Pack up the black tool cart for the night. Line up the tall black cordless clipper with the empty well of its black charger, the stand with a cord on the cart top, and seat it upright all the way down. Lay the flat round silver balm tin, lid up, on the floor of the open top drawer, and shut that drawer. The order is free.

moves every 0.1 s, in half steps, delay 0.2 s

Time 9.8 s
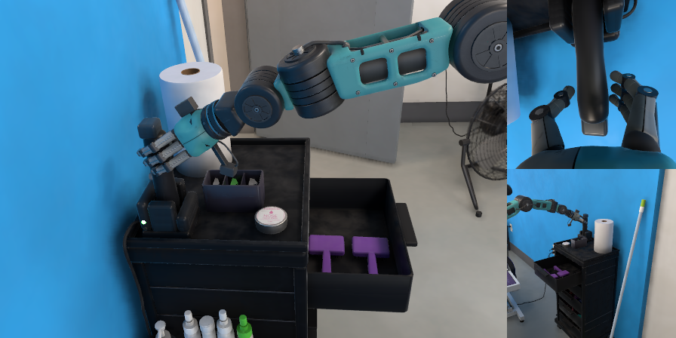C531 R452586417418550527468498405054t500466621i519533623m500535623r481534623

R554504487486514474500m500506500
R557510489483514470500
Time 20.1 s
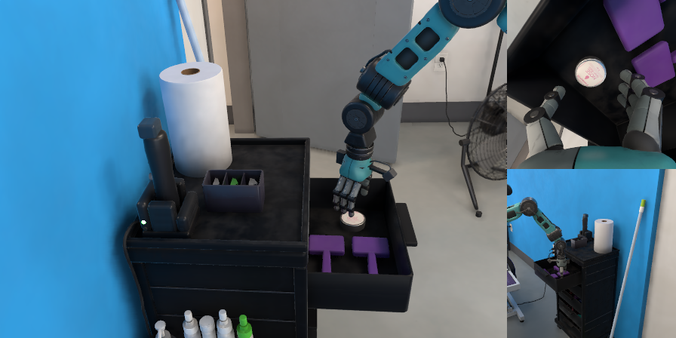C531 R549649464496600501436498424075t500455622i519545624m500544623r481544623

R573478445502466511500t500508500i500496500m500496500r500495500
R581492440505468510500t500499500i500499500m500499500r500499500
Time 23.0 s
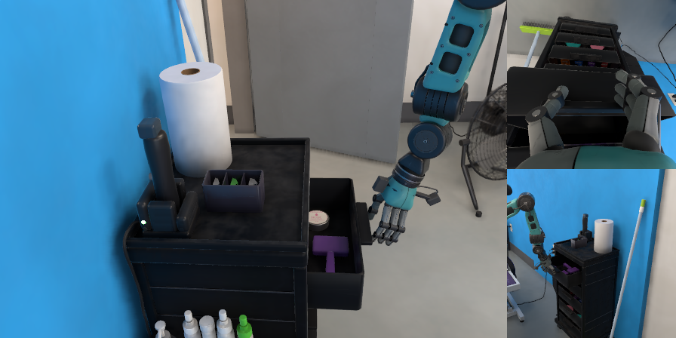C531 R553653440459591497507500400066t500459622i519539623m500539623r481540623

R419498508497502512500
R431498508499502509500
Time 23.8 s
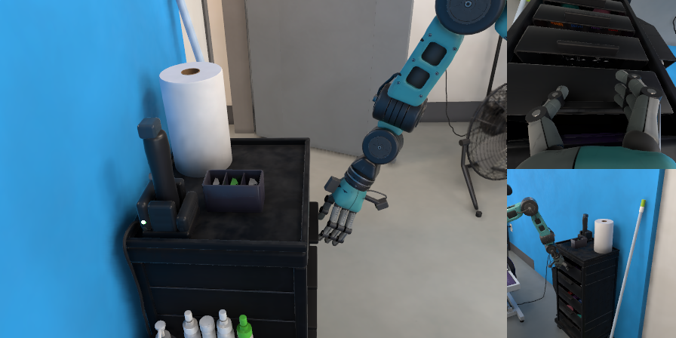C531 R528653443449586496507500400066t500459622i519539623m500539623r481540623

hold
R489494502
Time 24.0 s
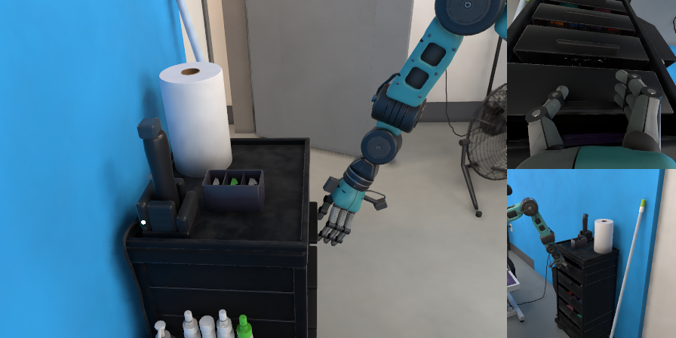C531 R527653443449586496507500400066t500459622i519539623m500539623r481540623

R485494502
R485494502
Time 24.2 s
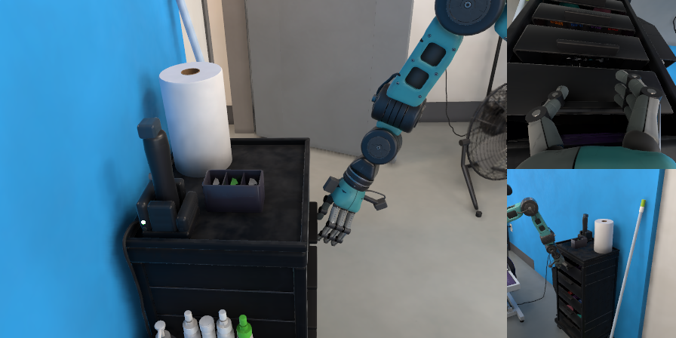C531 R527653443449586496507500400066t500459622i519539623m500539623r481540623

R485494502
Rr500498500
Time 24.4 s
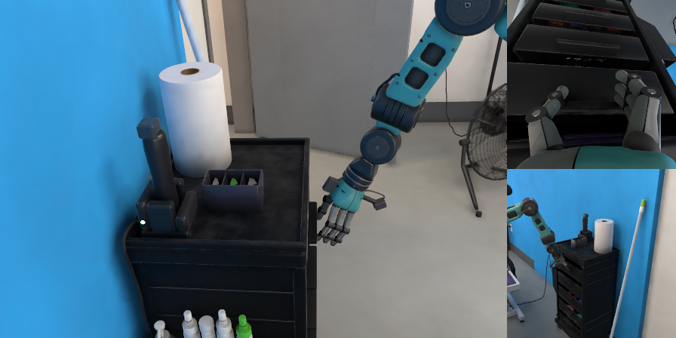C531 R527653443449586496508500400066t500459622i519539623m500539623r481540623

hold
hold
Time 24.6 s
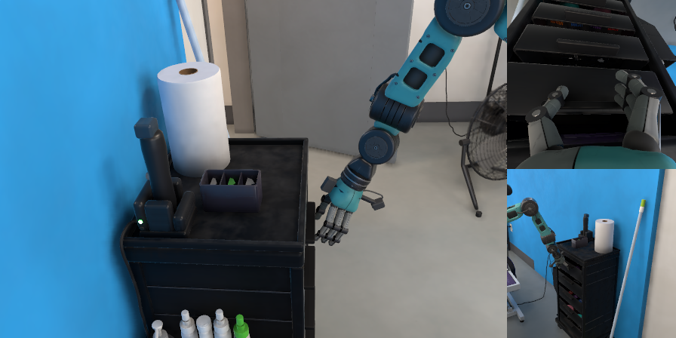C531 R526653443449586496508500400066t500459622i519539623m500539623r481540623

hold
R489496502
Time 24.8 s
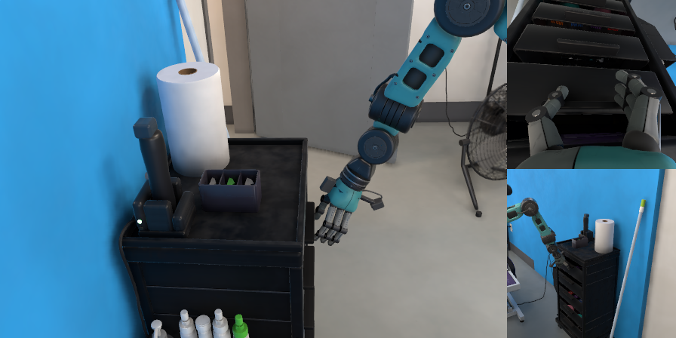C531 R526653443449586496507500400066t500459622i519539623m500539623r481540623

R485496502
R485494502r500497500
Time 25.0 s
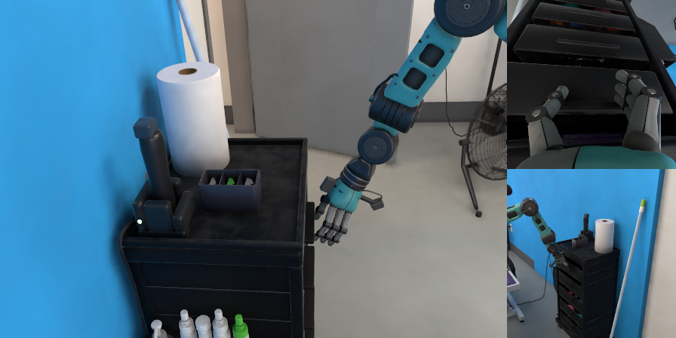C531 R526653443449586496507500400066t500459622i519539623m500539623r481540623

R487494501
hold
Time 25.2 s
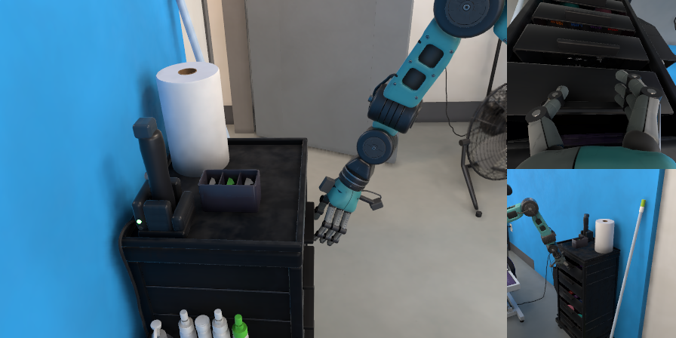C531 R525653443449586496508500400066t500459622i519539623m500539623r481541623

hold
hold
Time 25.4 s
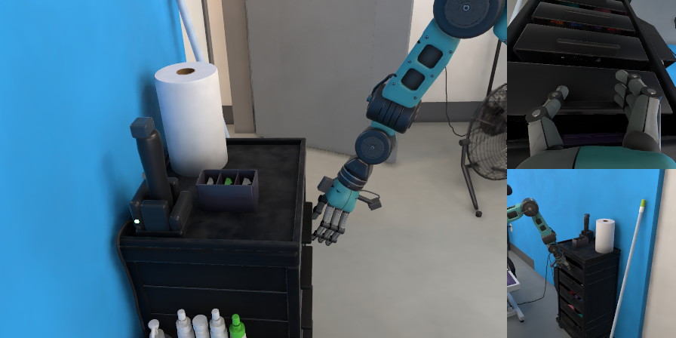C531 R524653443449586496508500400066t500459622i519539623m500539623r481540623

R510492499t500496500i500504500m500504500r500501501
R528486497t500493500i500508500m500507500r500505501
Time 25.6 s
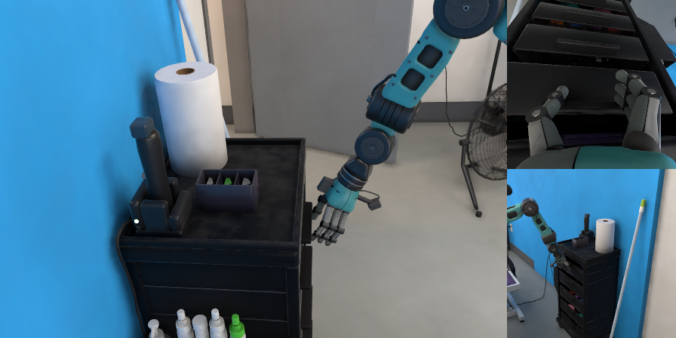C531 R524653443449586496507500400066t500459622i519539623m500539623r481540623

R551474494t500490500i500511500m500510500r500511500
R564464493t500488500i500512500m500512500r500513500
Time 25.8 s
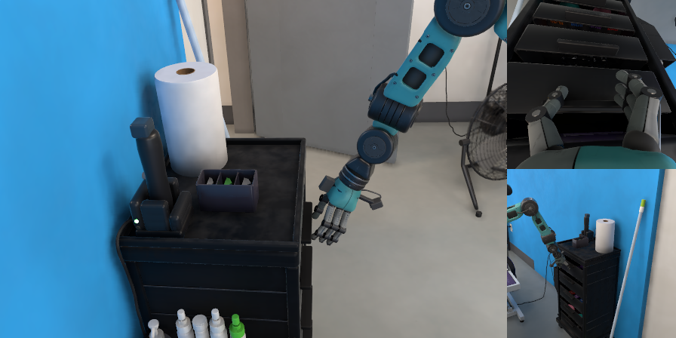C531 R526652443449586497507500400069t500458622i519541623m500541623r481540623

R564452493t500487500i500512500m500512500r500513499
R552446493t500486500i500511500m500512500r500511500
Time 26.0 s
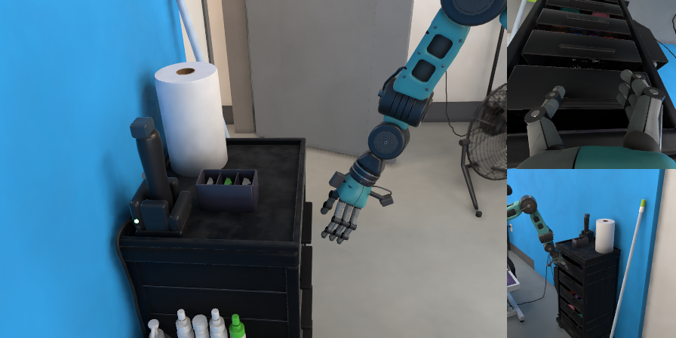C531 R532649442449586497506500400080t500453622i519547624m500547623r481546624

R537454498i500508500m500507501r500508500
R523470498i500506500m500506500r500507500
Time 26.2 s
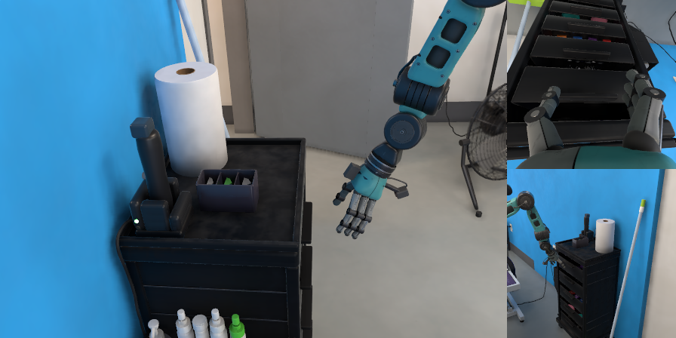C531 R539643441448586497506500400095t500445622i519555624m500555623r481554624

R511486498t500496500
hold
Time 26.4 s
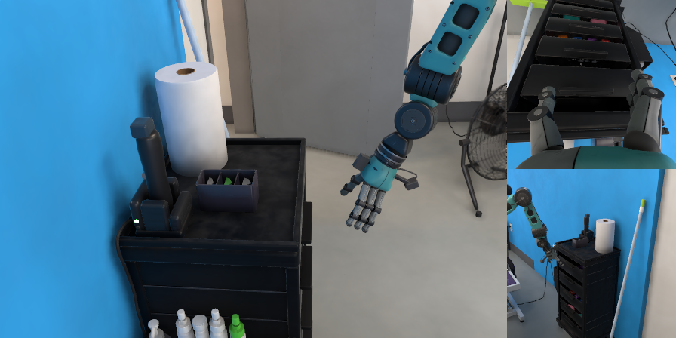C531 R542639441448586497506500400106t500439622i519560624m500560624r481560624

hold
hold
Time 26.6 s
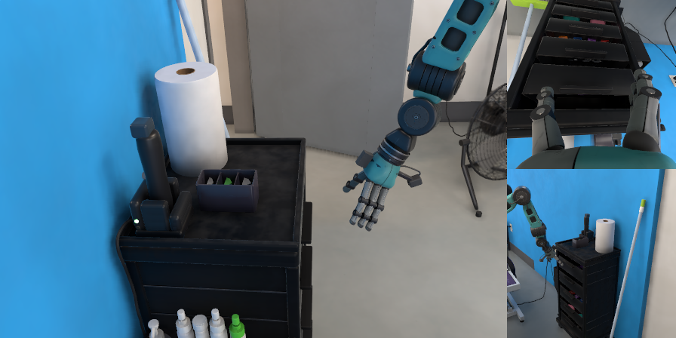C531 R543638441448586497506500400106t500437622i519563623m500562623r481563623

hold
hold
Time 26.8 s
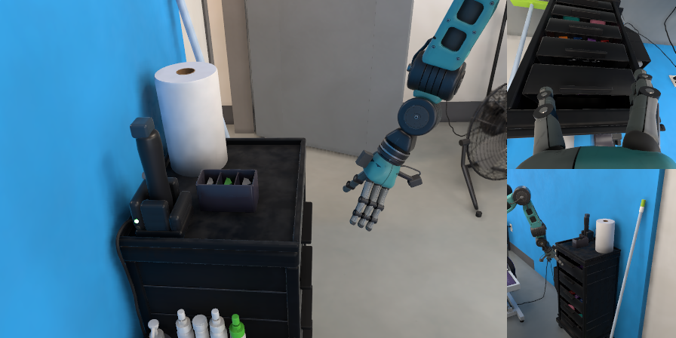C531 R543638441449586497506500400106t500436622i519563624m500563623r481563623

hold
hold
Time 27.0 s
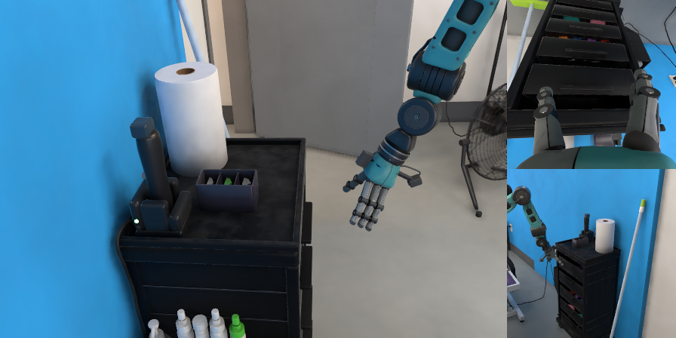C531 R543638441449586497506500400106t500436622i519563624m500563623r481563623

hold
hold
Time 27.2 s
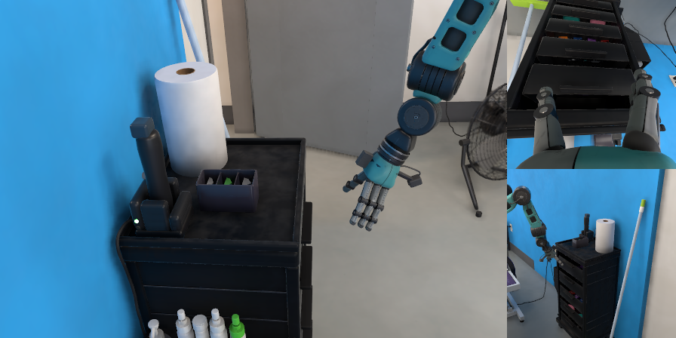C531 R543638441449586497506500400106t500436622i519563624m500563623r481563623

hold
hold
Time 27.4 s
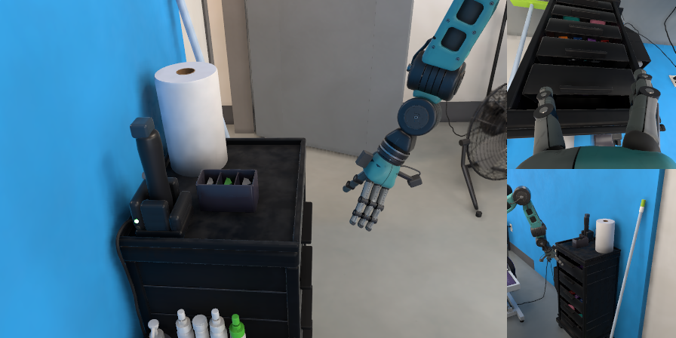C531 R543638441449586497506500400106t500436622i519563624m500563623r481563623

done
